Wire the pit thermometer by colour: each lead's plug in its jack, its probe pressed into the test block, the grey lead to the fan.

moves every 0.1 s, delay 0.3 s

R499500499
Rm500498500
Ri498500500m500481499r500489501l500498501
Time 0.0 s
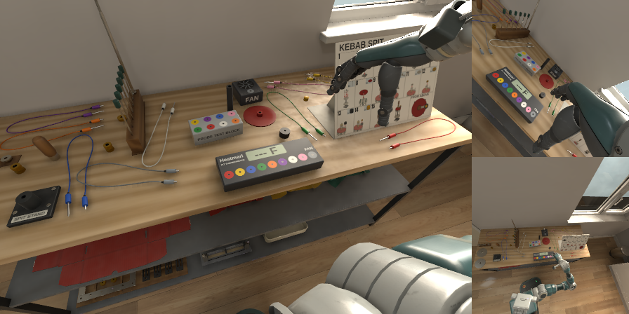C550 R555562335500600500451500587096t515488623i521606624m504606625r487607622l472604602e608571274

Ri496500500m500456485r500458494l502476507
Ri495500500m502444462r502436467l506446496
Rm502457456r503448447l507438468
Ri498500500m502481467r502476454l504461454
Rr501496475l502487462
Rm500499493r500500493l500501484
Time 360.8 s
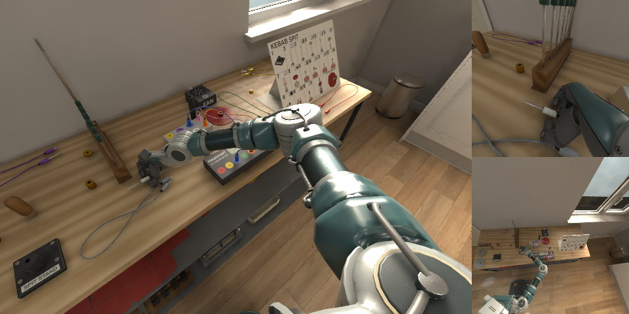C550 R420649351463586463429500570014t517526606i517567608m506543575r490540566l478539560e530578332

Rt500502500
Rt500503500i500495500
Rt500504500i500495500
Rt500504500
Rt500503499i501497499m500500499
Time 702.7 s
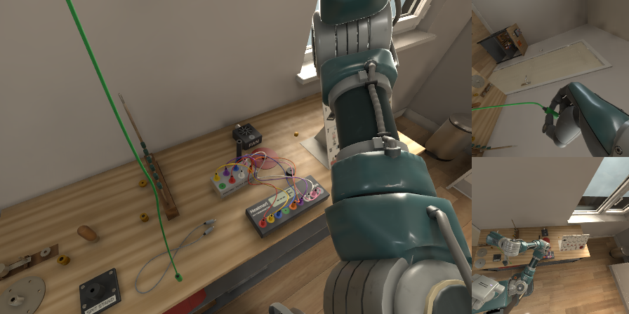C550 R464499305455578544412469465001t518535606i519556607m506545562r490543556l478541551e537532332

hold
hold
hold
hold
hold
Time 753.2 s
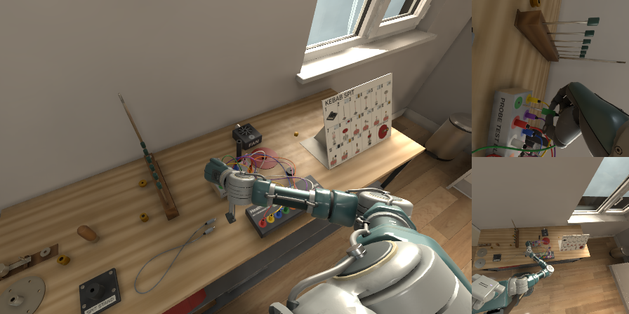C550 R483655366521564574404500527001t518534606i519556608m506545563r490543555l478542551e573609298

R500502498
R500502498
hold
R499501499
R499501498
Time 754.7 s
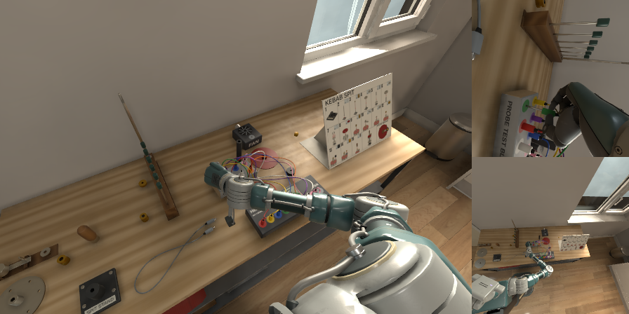C550 R482659366521564574404500527001t518534606i519556608m506545563r490543555l478542551e572612296

hold
hold
hold
hold
R500499498
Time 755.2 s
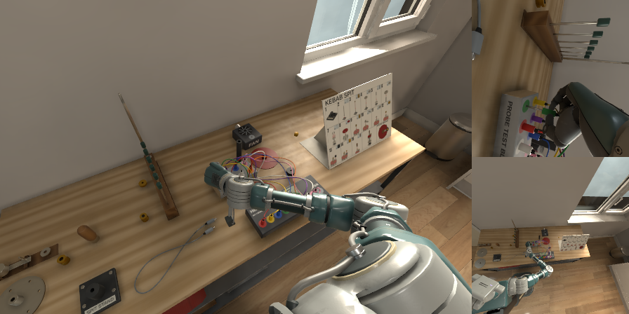C550 R482659366521564574404500527001t517534606i519556608m506545563r490543555l478542551e572612296

R500499497t501512494i502488493
R500499496t502513493
R500500495t502514492i502486491
R501501494t502517490i499483488
R501502494t502519489i499480485
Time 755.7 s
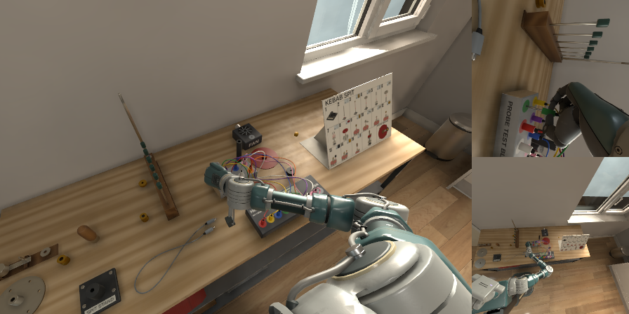C550 R482659365521564574404500527002t517534606i523557609m506545563r490543555l478542551e572612296

R500503496
R500506497t503514493i503484489m500500499
R500509498t503516491i503482487
R500510498t504518489i504480485
R500510498t503516492i504483488
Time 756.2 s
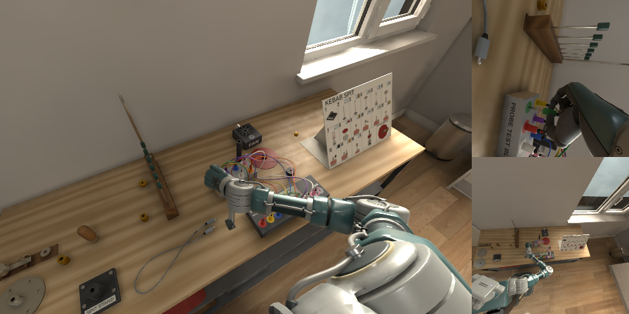C550 R483661364521564574404500527001t516535606i519557609m506545563r490543555l478542551e572613295

R500513498t504518490i504480486
R500512499t504521487i505478483
R500511498t505523485i506477481m500500501
R501511499499500499500t506525484i506475479
R501510499
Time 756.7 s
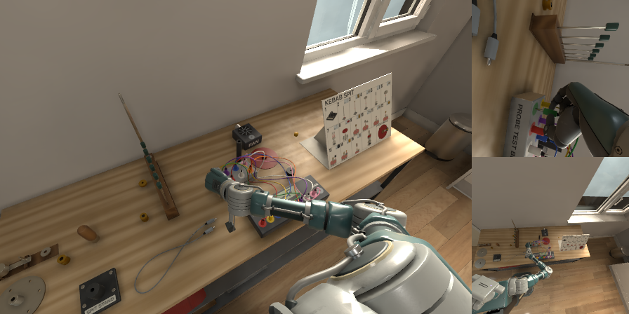C549 R482664364521563575404499527001t516535606i518557609m506545562r490543555l478542551e571614294

hold
R500505499
R500505499
R500505498
R500506498
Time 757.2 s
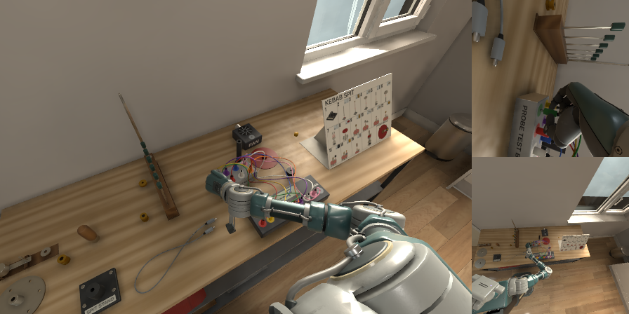C550 R483667364521564574404500527001t516535606i518557609m506545563r490543555l478542551e571615293

R501507499
R501507499
R501507498
R500506498
R501507499
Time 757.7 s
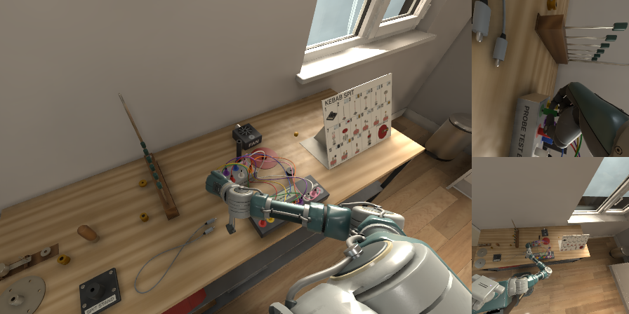C549 R483668364520564574404500527001t516535606i518557609m506545563r490543555l478542551e571616293

R501507499
R501508499
R501509499
R501509498
R501510498
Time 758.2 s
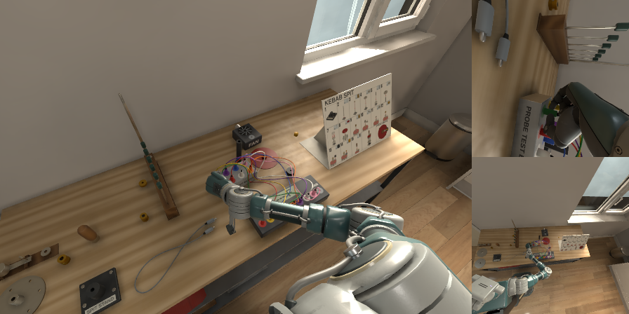C549 R483669364520564574404500527001t516535606i518557609m506545563r490543555l478542551e570616293

R501511498
Rt505525483i506475480
R501512499
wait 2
R501505499t505520488i505480485
R500500499t501507497i501492496
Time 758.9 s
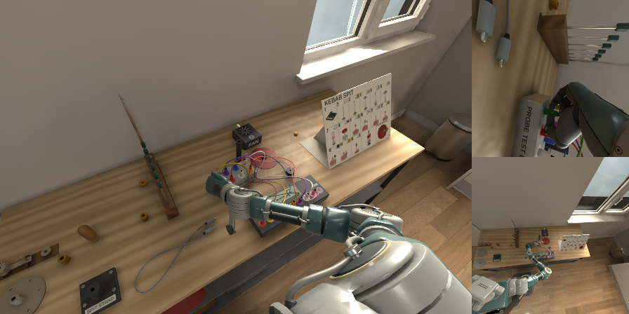C549 R482670365520563575404499527001t515535605i518557609m506545563r490543555l478542551e570617293

R500499499t500499500i500500499
Rt500498500i500501500
Rt500497500i500502500
Rt500497500i500502500
R499496499499501500500t500494501i499507500m500499502r500499501l500499501
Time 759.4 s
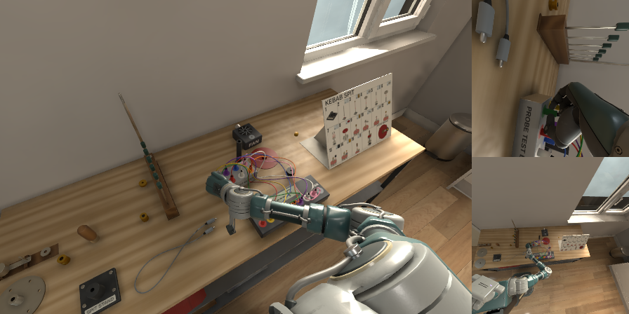C550 R483669363521564574404500527001t516535606i518557609m506545563r490543555l478542551e571616292

R499492497497503501500t500491502i498511499m500499505r500499502
R498486496495505502500t501494501i499508499m500498507r500498506l501498505
R498483493493508502500t502498500m500499507r500499504l501499504
R496481490490511503500m500500506r500498507l501498504
R494481484488513505500i500499500r500499505l500499505
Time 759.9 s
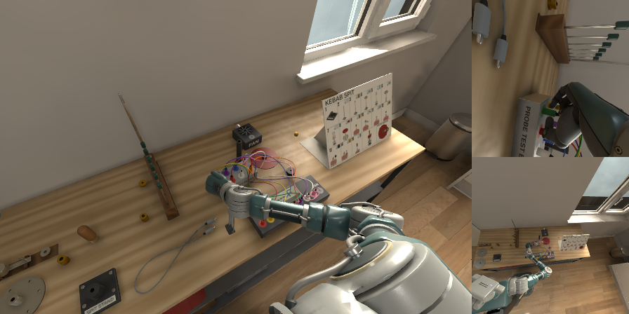C550 R483668363522566572404500528012t515528606i517565609m506544565r490542556l478541551e570616293

R492482477486516507500m500500503r500499505
R492484472484518508500r500500502
R491489467482520510500m500500501r500500501e486512494
R492495465482522512500e488514489
R493505461482523514500
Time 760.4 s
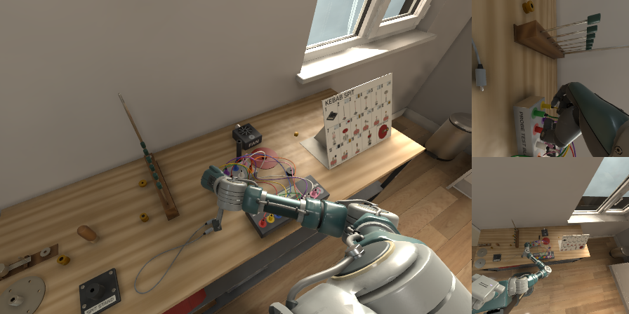C550 R481660357528579554411500546015t517526606i517568608m506543573r490540565l478539559e568617294

R494514458484522515500
R495520460486520515500
R497523464489518514500
R499525470491515513500
R500525474493512511500
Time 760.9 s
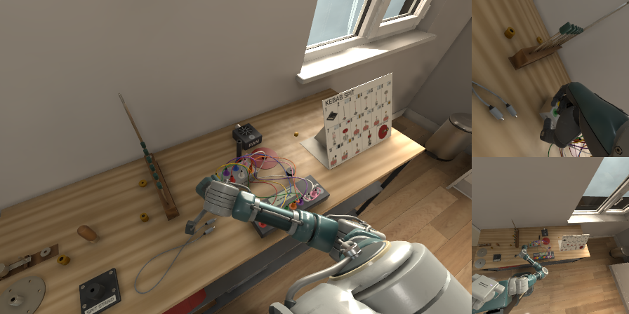C550 R477661335519597514437501577015t517526606i517568608m506543574r490540566l478539560e562626283

R500522481495510508500
R500518485497508506500
R500514491499505504500
R500510494499502503500
R500505497
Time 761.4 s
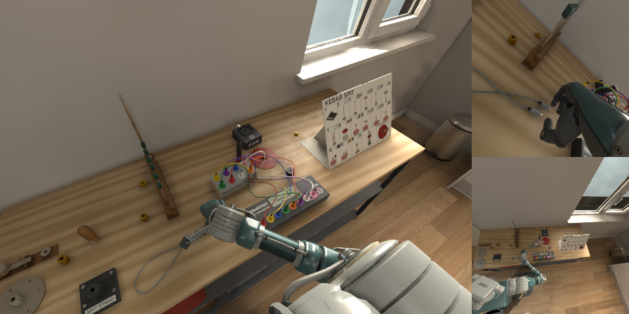C550 R475672323502600499455502589015t517526606i517568608m506543574r490540566l478539560e563630270

R500501499500500500500
R500500499
hold
hold
R498500500500497500500
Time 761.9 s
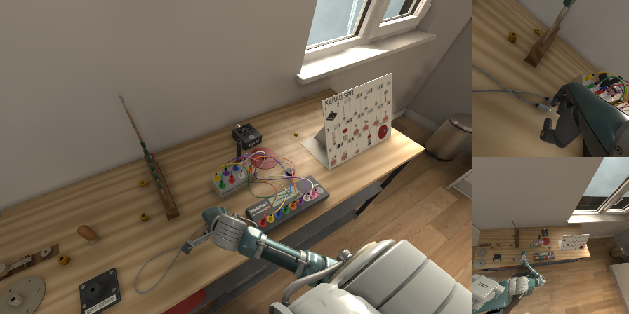C550 R475677321498600497459502591015t517526606i517568608m506543574r490540566l478539560e563631266

R496502502500493500500
R493504504501487501500
R491506504501483501500
R491508504501483501500
R493508503500486501500
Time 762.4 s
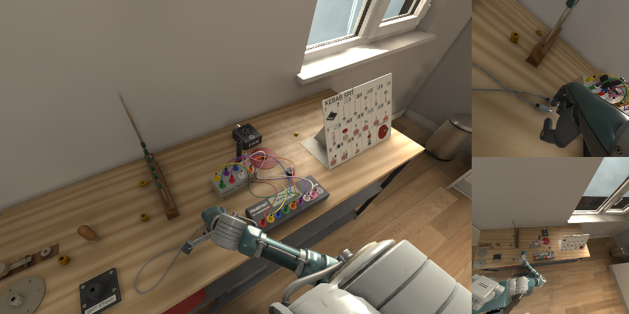C549 R474678321498600497453501588015t517526606i517568608m506543574r490540566l478539560e564630269

R495508501500492500500
R498505500500496500500
R499503499
hold
hold
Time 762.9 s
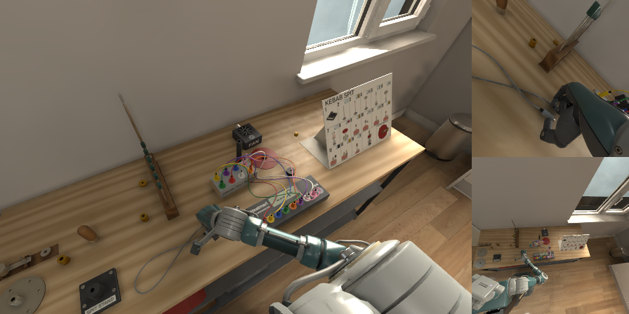C550 R471681323498600498435500576015t517526606i517568608m506543574r490540566l478539560e566627275

hold
R499500498
R499501498
R500503499
R500505499
R500506499
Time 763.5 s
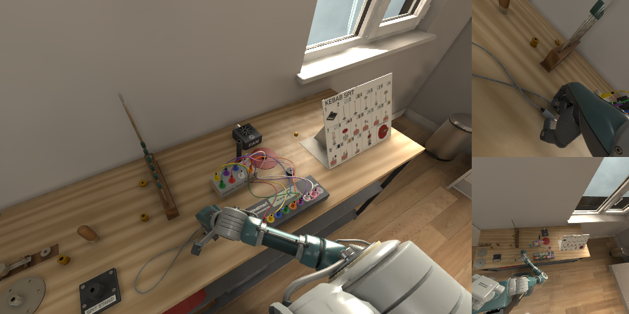C550 R471682323497600498434500575015t517526606i517568608m506543574r490540566l478539560e566627275

R500506499
R500506499
R500506499
R499506498
R500506498
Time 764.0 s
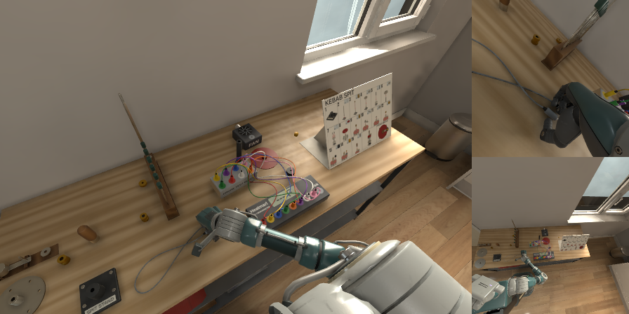C550 R471685323498600498434500575015t517526606i517568608m506543574r490540566l478539560e565628275

R500499498
Ri500501501
R500499499
hold
hold
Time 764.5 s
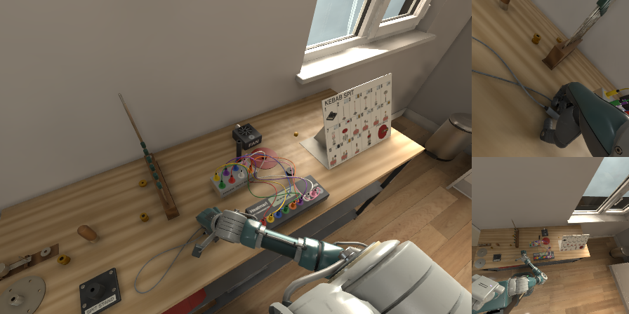C549 R471685323497600498434500575015t517526606i517568608m506543574r490540566l478539560e565628274

hold
hold
hold
hold
hold
